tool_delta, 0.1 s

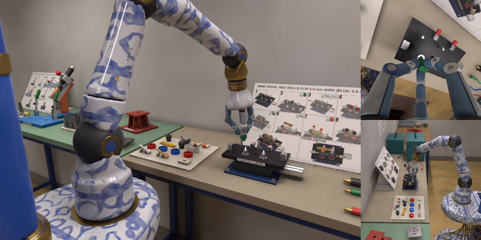R 202 258 798, 16 98 11, 84 -8 -54, 10, tips 0 -11 146, 12 7 146, -12 6 146. Base. Camera 389, 0 26 97, 100 2 0

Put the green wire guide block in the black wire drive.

R510535526504482501490t500508496i490494495m510495494 B500500500
